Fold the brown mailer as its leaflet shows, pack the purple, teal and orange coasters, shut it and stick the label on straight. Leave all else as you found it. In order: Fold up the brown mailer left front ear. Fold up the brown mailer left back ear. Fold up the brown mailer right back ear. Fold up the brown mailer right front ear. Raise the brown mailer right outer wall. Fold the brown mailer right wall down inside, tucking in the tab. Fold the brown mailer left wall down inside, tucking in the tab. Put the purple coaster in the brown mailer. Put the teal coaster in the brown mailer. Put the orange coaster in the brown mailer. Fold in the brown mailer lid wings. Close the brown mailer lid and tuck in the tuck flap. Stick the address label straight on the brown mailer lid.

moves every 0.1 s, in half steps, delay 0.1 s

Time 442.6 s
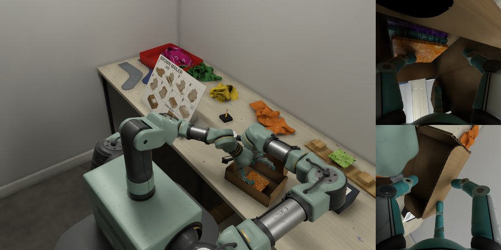C540 R587699457546566559555427540069t500447647i533519647m470522646e588646359 L580733451568573497486517597112t500563647i543465645m437463645e472696476

Rt500512500 Li541490490m500501499
Rt500502499i497498499m500495500 Li540492490m502502501
Rt500508498i487493496m510489497 Li539494489m504503501
Rt500514496i478487491m519484492 Li537496489m504504501
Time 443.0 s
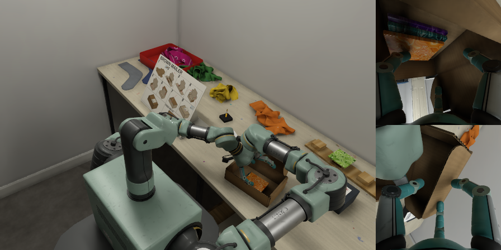C540 R587700457547566559555426540061t500460646i533519646m470522646e588647359 L580732451568573496486519597118t500563647i552461645m437463644e473695476

Rt500501501i504502501m496498501 Li536498490m504504501
Rm490501503 Li533500490m504503501
R498510498498500502500i515509505m482505506 Li532501490m505502501
R494498488496504504500t500495502m484503504 Li532502491
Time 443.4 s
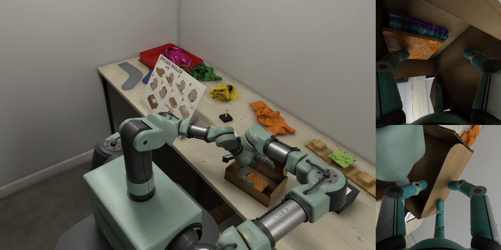C540 R587700457547566559555426539051t500465646i529517646m475520645e588647359 L580731451568573495486520597115t500563647i556460645m443468646e473694476

R487480478492506508500t500495501m486501502 L492522492i532503491m503501500
R485460475488506512500m489499501 L478502485506498504500i531504491
R487446482486504514500t500499500m491497501 L459474479506494508500i531505492m501500500
R492440488483502515500t500501499m496496500 L437450480506492510500i528505492m500499500
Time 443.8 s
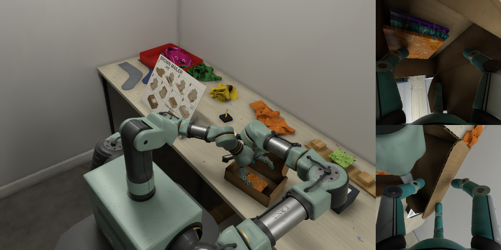C540 R586696454546571554559431541066t500460647i533519647m461522647e587643358 L579730450567574496484520597116t500563647i563463645m446469646e473694476

R494434494483500517500m504498499 L426438489508492510500i515505495m499499500
R498442494481502521500t500501500m508499499 L416438511506498512500t500497500i487502506m507504501
R502454494479504525500 L405454533505504518500t500485500i461508510m522513500e447442530
R508470496477508529500 L398466553503510522500t500473498i445517507m535521495
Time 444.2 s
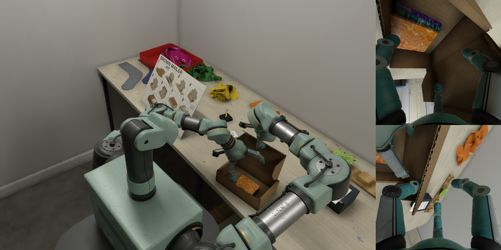C540 R585687453539579547565440547064t500460646i533519647m462519647e585635358 L568722449563578500480516597125t500562647i582468640m447469646e468686481

R512478500477508529500t500502500 L398474561503512522500t500473496i449520499m535520491
R522484513479506525500 L413480573503516524500t500515499i503494498m482489500
R531486527481504519500 L435488584505520528500t500528500m469482503
R537494533483502517500 L463494589507524528500t500526501
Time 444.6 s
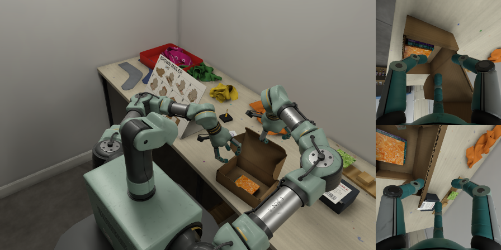C540 R587682453526591534576459551062t500461647i533519647m466519647e581632362 L550717460552585498484512598050t500538645i530483647m478487643e454676486

R537506531483500515500t500502499 L485502584507524528500t500509499
R525520519485498516500 L497506580509524526500t500501500
R504538500488498514500t500503499 L503508584509526528500
R479548481488500512500 L501506578509524526500
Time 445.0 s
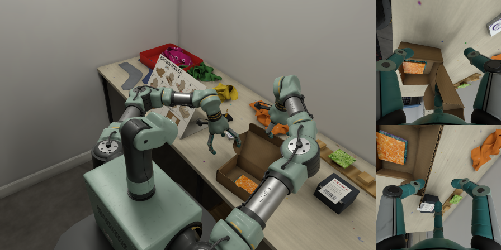C540 R593683460515596523580475555061t500461646i533519647m466519647e573634373 L546717478534594495499505600110t500564646i554469647m446468646e453669487

R457550467490500510500 L500502550505516516500
R443542460492500508500t500501500 L505508528504508508500
R437536458496500506500t500499500 L519524531504502504500m501502501
R435538460e520532493 L536544547506500504500
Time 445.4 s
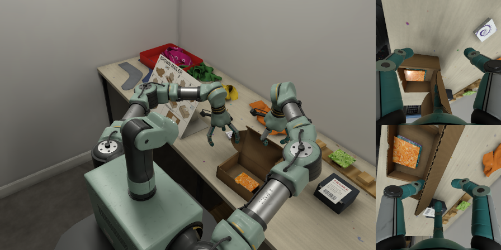C540 R586691455509598517581483556060t500463646i533519647m466519647e574637373 L546718487524597495508503600111t500564646i554469647m445467646e458665486

R441544464e520538495 L548556558506498504500t500499500m501503501
R443552466e518542499 L554558546506498504500
R445556468e514542502 L561554518504498504500m500503500
R447572470m500498501 L565548484m499503500
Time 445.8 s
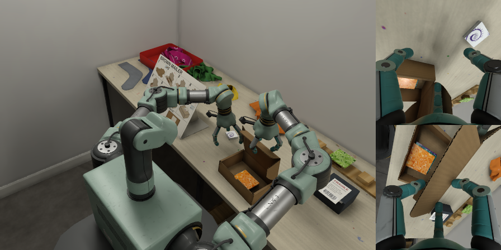C540 R577696450510598517581482556061t500462646i533519647m467520645e579639368 L554727497522598498508501600109t500563646i554469647m447468647e468668483

R455586478500500504500m500500503 L567542458
R468588489502500504500t500502500i497498499m501503503 L560536444m497500500
R484562497t500507499i492495498m507502502 L550528436m497498499
R492530500t500511498i487492497m513498499 L534522431m496495499
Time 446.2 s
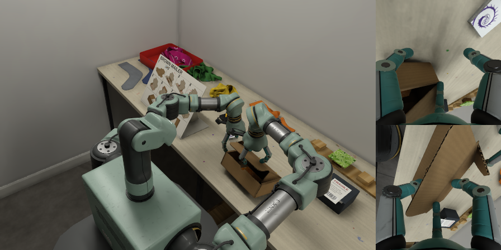C540 R569708446511598516581482555061t500461646i532519646m464515645e582644367 L565734492521598499506500600105t500563646i554469647m448479647e480672478

Rt500509498i490494497m511497498 L516516433m495492499
Rt500502500i498497500m502498500 L502504448m498494499
Ri502499500m498500500 L495500466
Rt500497501i504500501m495501501 Lm501495500
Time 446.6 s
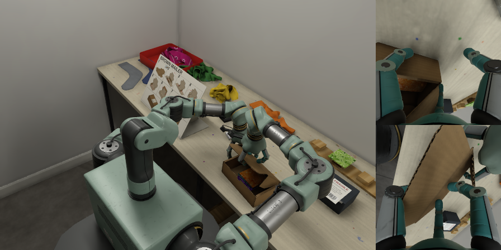C540 R568709446510598518581482555046t500467645i524516645m474516645e583646367 L569736482521598498507500600111t500563646i554469647m443471646e484673476

Rt500497501i505501501m494502501 Lm502495500
Ri505501501m495502501 Lm503495500
Rt500499500i505501501m496502501
L496500494502502500500m504497500
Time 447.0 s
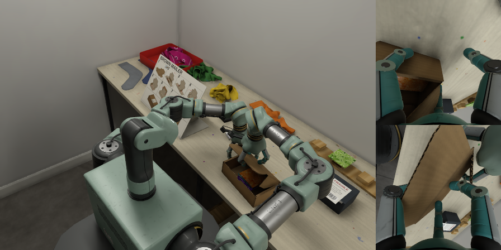C540 R568709446509598517581482555055t500462646i528518645m469519646e583647367 L569736481521598498507500600112t500563646i554469647m443467646e484673476

Ri503500501m498501500
Rt500500501
Rm499500500 Lm503499501
Rt500502500i500498500m501499500 Lm503499501
Ri499498500m502498500 L496500498t500495501i496502500m502500501
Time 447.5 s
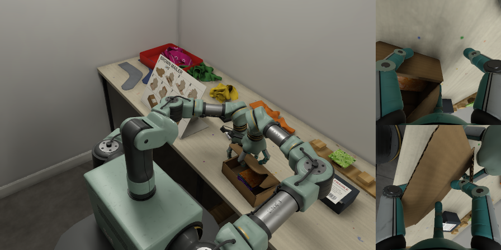C540 R568709446509598517581482555060t500461647i530519646m467520646e583647367 L569736481521598498507500600111t500563646i554469647m445467646e484673476

L498496514t500488500i490506500m501501500
Ri500498500m500499500 L495490536t500489500i490506500m500501500
Rt500501500i500499500 L482482561i490506500
Ri501499500m499500500 L462474573t500496500i490506500
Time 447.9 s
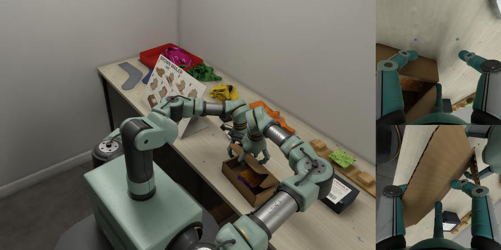C540 R568709446510598518581482555059t500462646i531519646m467519646e583647367 L569735485521598498507500600097t500552646i546474647m445468646e484673476

Rt500500501 L441464576t500497500i490506500
R500500496 L426452570t500496500i495503500
R506486500i502499500m499500500 L412440561t500495500i496503500
R514472504 L408436547t500493500i499500500m501500500
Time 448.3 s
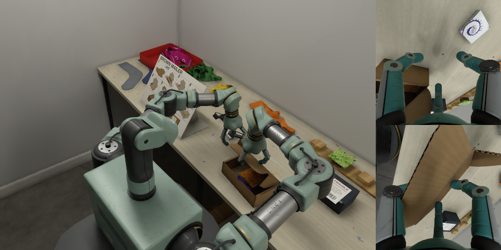C540 R569709446510598518581482555060t500461647i531520646m467520646e583646367 L559729499521598499507500600087t500548646i537479647m445468646e477669480

R518460509m499500500 L435452528t500493499i489506497m512507500
R518454509m500500501 Lt500497500i498501500m504502500
R520450509 L492496496t500496500m509505500
R524450509i501501500 Lm510506500
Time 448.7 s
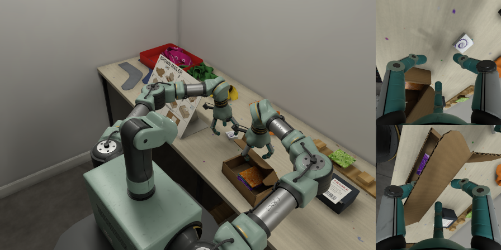C540 R572702449510598517581482556061t500462647i532518646m466520647e581643367 L549721504521598499508500600073t500542646i531482646m451472647e466664484

R522448509
R518444507 Lm510506500
R508436502 Lt500494499i493504498m506504499
R500426496t500500499 Lt500483496i480512493m518510496
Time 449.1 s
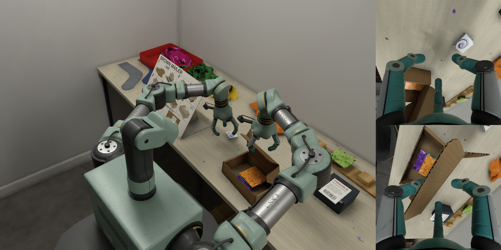C540 R576693451509598517581483556061t500462647i533519646m466519647e579638368 L549721504521598499508500600065t500539646i533481647m462478647e466664484

R492418492 L498500494t500500501i499500500m501501500
R488420488 Li506496502m500500501
R490446490 Lt500510502
Lm499499501
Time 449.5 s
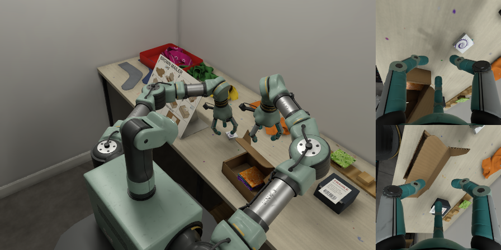C540 R575680450509598517581482556061t500462646i533519646m466519647e575629368 L549721504521598499508500600052t500534646i527484645m468482646e466664484

Li503499500
R498502496
hold
hold
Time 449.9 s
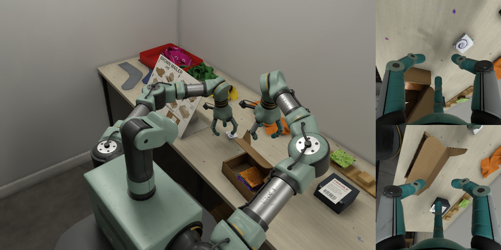C540 R575677450509598517581483556061t500462646i533519646m466519647e574627368 L549721504521598499507500600061t500538646i533481647m467481647e466664484

hold
R496502494 L496498494
L494498492
hold
L496498494
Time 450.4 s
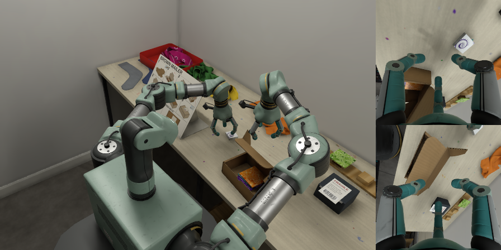C540 R575677450509598517581482556061t500462646i533519646m466519647e574627368 L549721504521598499508500600061t500538646i533481647m467481647e466664484

R498502492
hold
hold
B501504497
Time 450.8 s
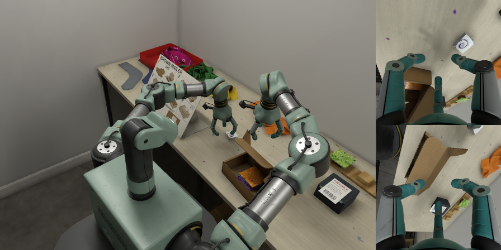C540 R575677450509598517581482556061t500462646i533519646m466519647e574627367 L549721504521598499507500600061t500538646i533481647m467481647e465664484

R496502496 B502514489
B505529477
B508542467
B510551461
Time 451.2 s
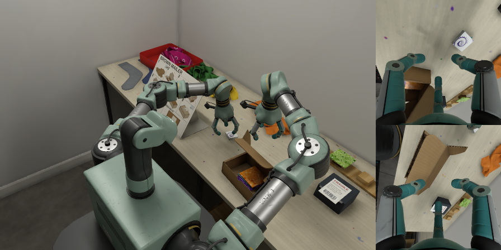C540 R576677449509598518582482554061t500462646i533519646m466519647e572627369 L550721504521598499509499600061t500538646i533481647m467481647e467664488

B510553459
B509549462
B507539469
B505524481
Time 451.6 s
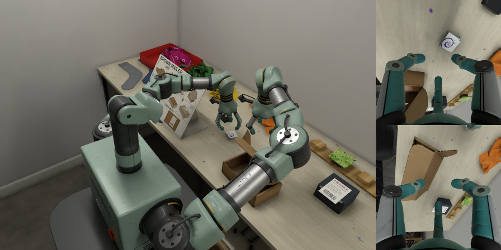C540 R575678458512598515588483544061t500462646i533519646m466519647e564627375 L557722515521598495521500598061t500538646i533481647m467481647e472664506

hold
hold
hold
hold
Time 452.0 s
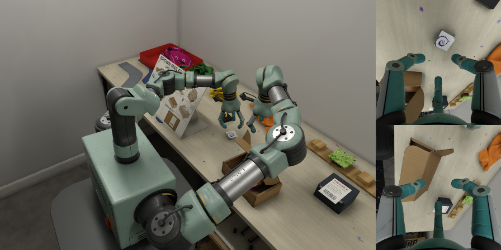C540 R576677459512598515590482541061t500462646i533519646m466519647e562627376 L560721516520598495524500597061t500538646i533481647m467481647e475663511

hold
hold
hold
hold
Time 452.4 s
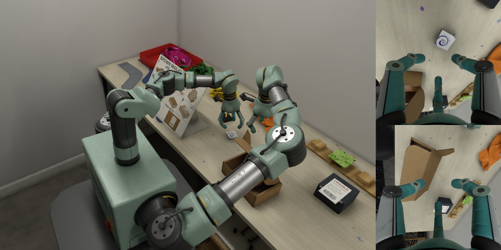C540 R576677459512598515590482541061t500462646i533519646m466519647e562627378 L559721517520598495524500597061t500538646i533481647m467481647e474664511

hold
R486498455508532506500t500504500i496498500m505497499 L496498494
R475496421514562512500
R466492391517586519500t500504500i496498500
